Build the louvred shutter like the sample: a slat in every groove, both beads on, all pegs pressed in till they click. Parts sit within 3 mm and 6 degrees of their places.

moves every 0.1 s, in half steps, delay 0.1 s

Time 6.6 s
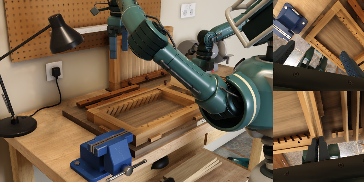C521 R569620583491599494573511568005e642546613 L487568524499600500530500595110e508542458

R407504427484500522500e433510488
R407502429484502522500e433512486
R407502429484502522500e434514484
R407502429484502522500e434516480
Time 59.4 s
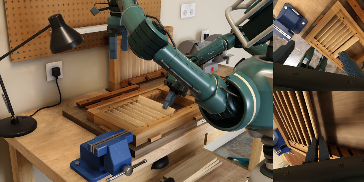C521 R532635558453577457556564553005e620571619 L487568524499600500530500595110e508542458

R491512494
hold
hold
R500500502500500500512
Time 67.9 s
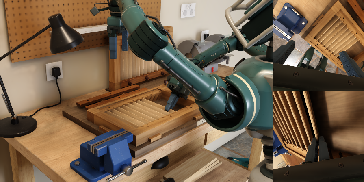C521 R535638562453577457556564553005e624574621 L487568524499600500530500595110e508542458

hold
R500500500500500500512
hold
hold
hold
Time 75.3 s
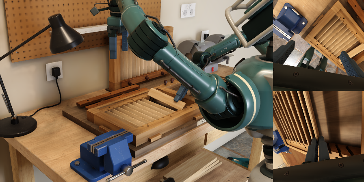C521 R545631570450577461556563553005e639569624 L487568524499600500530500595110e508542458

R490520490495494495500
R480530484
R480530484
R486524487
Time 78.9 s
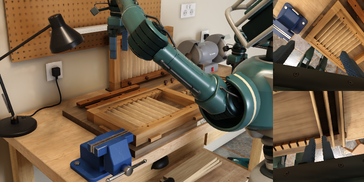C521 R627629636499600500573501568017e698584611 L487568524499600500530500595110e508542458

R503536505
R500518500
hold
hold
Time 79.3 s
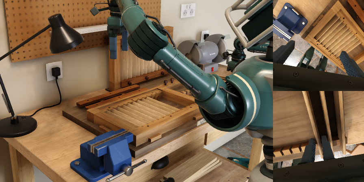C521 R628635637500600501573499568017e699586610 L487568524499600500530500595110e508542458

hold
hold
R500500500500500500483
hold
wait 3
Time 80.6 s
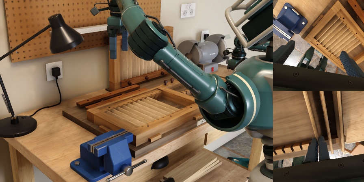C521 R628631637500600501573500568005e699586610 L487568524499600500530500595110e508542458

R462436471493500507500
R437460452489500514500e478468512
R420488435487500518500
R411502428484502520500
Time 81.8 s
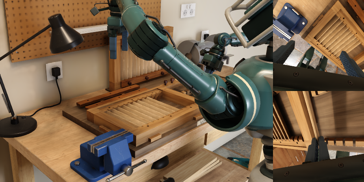C521 R577622598463589473565546560005e675570621 L487568524499600500530500595110e508542458

R410502432484500522500e431492512
R416510437486502520500
R425518442489502516500
R443526455492500511500
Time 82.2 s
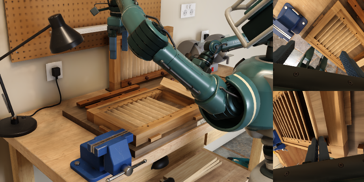C521 R558623583451579464558561555005e659569624 L487568524499600500530500595110e508542458

R462530471
R482522489
hold
hold
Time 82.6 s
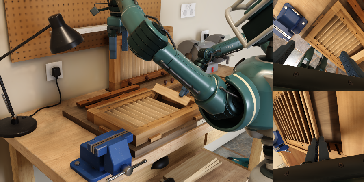C521 R551628578448577462556564553005e649570625 L487568524499600500530500595110e508542458

hold
R497508493
R492514488
R494514489
R499508494
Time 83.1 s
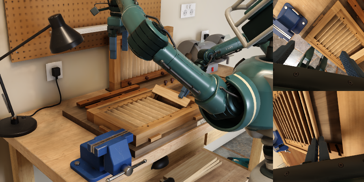C521 R551630577449577462556564553005e647570625 L487568524499600500530500595110e508542458

R503504494498500498500
R503502496499498496500
R501504496497494495500
R497508495495492495500e487508502
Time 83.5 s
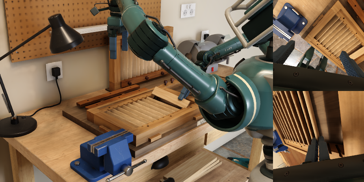C521 R550631576450577461556563553005e646571625 L487568524499600500530500595110e508542458

R490520490495494495500
R480530484
R480530484
R486524487
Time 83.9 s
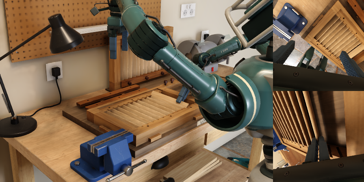C521 R548635573453577457556564553005e641573625 L487568524499600500530500595110e508542458

R493512493
hold
hold
R500500500500500500512
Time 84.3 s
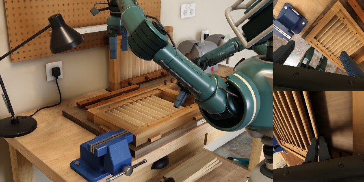C521 R546638572453577457556564553005e638574625 L487568524499600500530500595110e508542458

hold
hold
hold
R502496502
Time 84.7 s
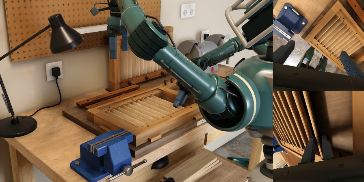C521 R546638572453577457556564553017e638574625 L487568524499600500530500595110e508542458

R512480512
R526464523
R544460538503500496500
R562466551508500491500e571486500
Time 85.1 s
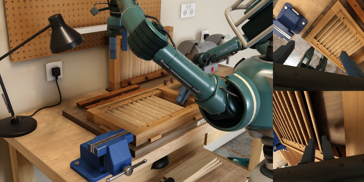C521 R550633575453577457556563553017e643573625 L487568524499600500530500595110e508542458

R575480560510500488500e578490497
R580492565513500486500e578494493
R582498567513500484500e575498491
R584498565515498484500e571502488
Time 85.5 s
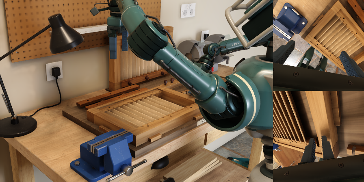C521 R567629589460585464562553558017e659571625 L487568524499600500530500595110e508542458

R584496567515498484500e569506486
R586498568515500484500e564512483
R584498567515500482500e562512482
R584498567515500482500e554512481
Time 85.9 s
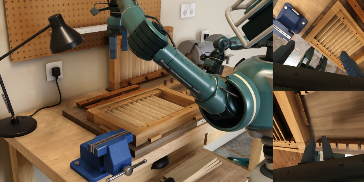C521 R585628604471592474567539563017e675573621 L487568524499600500530500595110e508542458

R583496569515500484500e554516479
R585496572515500484500e550518478
R585498570515500482500
R583496569515500482500
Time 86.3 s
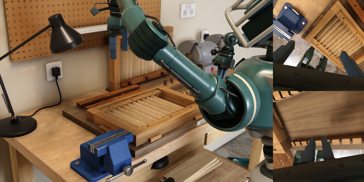C521 R604626618482597484571525566017e688577617 L487568524499600500530500595110e508542458

R583496569515500482500
R585496570515500484500
R585496572515500484500
R580500567515500484500
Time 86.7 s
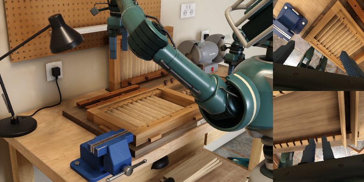C521 R623625633493600494573509568017e696582612 L487568524499600500530500595110e508542458

R555524546512500488500
R530548526
R512548512503500496500
R503534505
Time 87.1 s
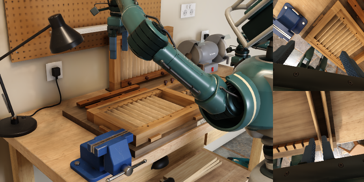C521 R633632642500600500573500568017e701587609 L487568524499600500530500595110e508542458

R498518500
hold
R500500500
hold
R500500500500500500483
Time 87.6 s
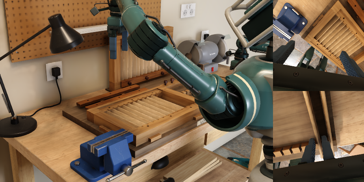C521 R633635642500600501573499568017e701588609 L487568524499600500530500595110e508542458

hold
hold
hold
hold
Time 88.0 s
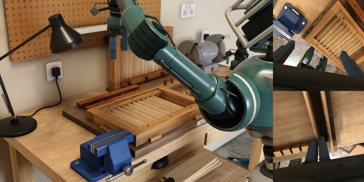C521 R633635642500600501573499568005e701588609 L487568524499600500530500595110e508542458

hold
R500472500
R496444497
R482432487497500504500
R464434471493500507500
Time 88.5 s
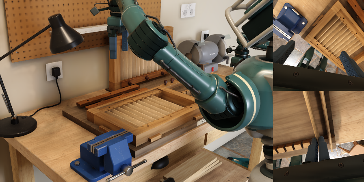C521 R633629642500600501573499568005e700587609 L487568524499600500530500595110e508542458

R439460453490500512500e480470513
R418490437487502518500e475468514
R409502429484502522500
R409504427482500521500
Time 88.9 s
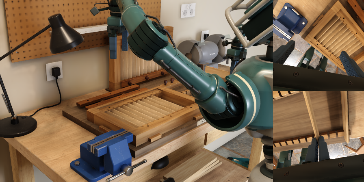C521 R620620632491599494573511567005e696581612 L487568524499600500530500595110e508542458

R409504427482500521500
R409504427484502522500
R409504429484502522500e460480517
R409502429484502524500e456478517
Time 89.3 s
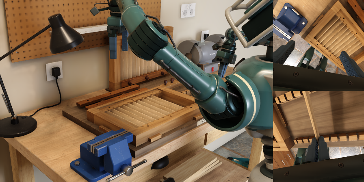C521 R600621616476595482570530565005e688576616 L487568524499600500530500595110e508542458

R409502429484500524500
R409502429484500522500
R409502429482502521500
R410504432484502522500e436488515
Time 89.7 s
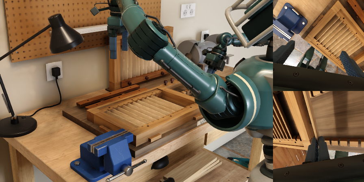C521 R580622601462588471564548560005e677572621 L487568524499600500530500595110e508542458

R416510437486500520500
R423516442489500516500
R442526457492502511500
R464532473
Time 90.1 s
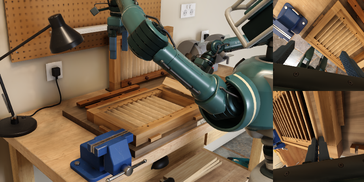C521 R562624587451579463557562554005e662571624 L487568524499600500530500595110e508542458

R482522487
hold
hold
hold
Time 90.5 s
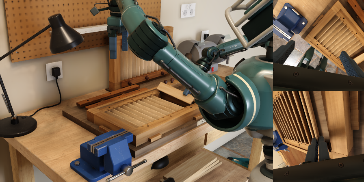C521 R557628583449577462556564553005e656571625 L487568524499600500530500595110e508542458

R497508495
R493514491
R496514489
R499508492
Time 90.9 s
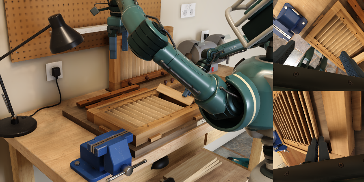C521 R556630582449577462556564553005e655572625 L487568524499600500530500595110e508542458

R501504494500498500500
R501502496498496498500
R500504498495494495500
R497508495495492495500
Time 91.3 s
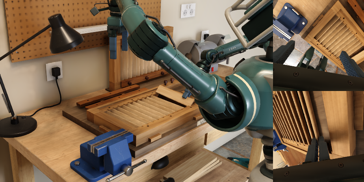C521 R556631581450577460556564553005e653572625 L487568524499600500530500595110e508542458

R490518490497494495500e473502501
R482530485
R480530484
R484524487
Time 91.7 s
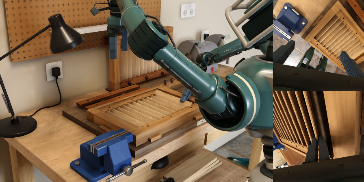C521 R553635578453577456556564553005e648574626 L487568524499600500530500595110e508541458

R493512495
R498504500
hold
hold
R500500500500500500512
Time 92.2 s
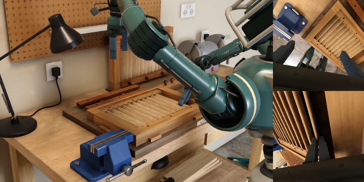C521 R551638577453577457556564553005e645574626 L487568524499600500530500595110e508542457

hold
hold
hold
R502496502
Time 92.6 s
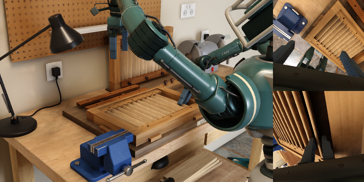C521 R551638577453577457556564553017e645575626 L487568524499600500530500595110e508542458

R512480512
R524464523
R544460538503500496500
R562466551507500493500e570490494
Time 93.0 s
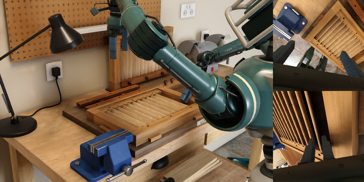C521 R555633581454577457556563553017e650574626 L487568524499600500530500595110e508542458

R573478559510500490500e575492491
R582490565513500484500e573498488
R584496565515500482500e569502486
R584496567515500484500e568504481
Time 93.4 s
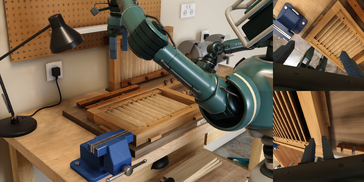C521 R572628594461584464562554558017e666573624 L487568524499600500530500595110e508541457

R584496567515498484500e564508481
R584496567515498482500e558512482
R584496567515500482500e554516481
R584496567515500484500e552516479
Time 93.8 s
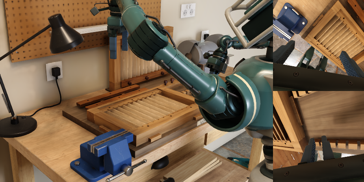C521 R590627609471592473567539563017e680575620 L487568524499600500530500595110e508542458

R585496570515500484500e547514478
R585496570515500482500
R585496570515500482500
R585494570515500482500
